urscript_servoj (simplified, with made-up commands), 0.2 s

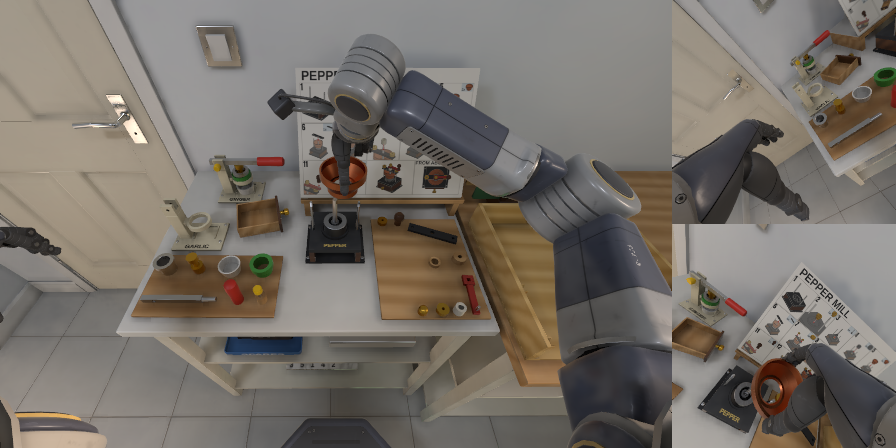R joints 14 90 -66 88 54 -99 62, 541 -12 241, -1 1 -100, 100 2 -1, 86, tips 15 -2 125, 23 100 126, 6 98 125, -10 43 56, -22 41 51. L joints -81 -59 137 108 74 -103 -11, 328 480 197, 0 0 -100, -100 0 0, 96, tips 15 12 123, 21 -106 124, 4 -106 125, -13 -107 122, -28 -104 102. Torso joints 559. Base. Head 0 49. Camera 112 3 578, 66 0 -75, 0 -100 0
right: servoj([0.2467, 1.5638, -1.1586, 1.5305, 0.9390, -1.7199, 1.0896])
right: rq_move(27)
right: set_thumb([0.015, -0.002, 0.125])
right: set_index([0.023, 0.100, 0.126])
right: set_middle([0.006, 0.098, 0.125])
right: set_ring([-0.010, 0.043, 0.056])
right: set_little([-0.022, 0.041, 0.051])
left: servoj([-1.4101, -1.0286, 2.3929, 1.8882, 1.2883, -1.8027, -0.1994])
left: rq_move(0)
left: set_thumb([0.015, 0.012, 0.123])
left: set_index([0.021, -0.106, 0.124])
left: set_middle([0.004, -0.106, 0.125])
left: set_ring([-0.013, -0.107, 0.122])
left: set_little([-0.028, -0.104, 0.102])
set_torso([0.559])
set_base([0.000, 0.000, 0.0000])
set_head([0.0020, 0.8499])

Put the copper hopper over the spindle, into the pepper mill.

right: servoj([0.2094, 1.5381, -1.1877, 1.4885, 0.9069, -1.6802, 1.1005])
right: rq_move(66)
right: set_thumb([0.015, 0.012, 0.126])
right: set_index([0.023, 0.094, 0.128])
right: set_middle([0.006, 0.089, 0.125])
right: set_little([-0.021, 0.041, 0.052])
left: servoj([-1.4028, -1.0100, 2.3818, 1.8961, 1.2759, -1.7956, -0.2082])
set_torso([0.565])
set_head([0.0047, 0.8494])
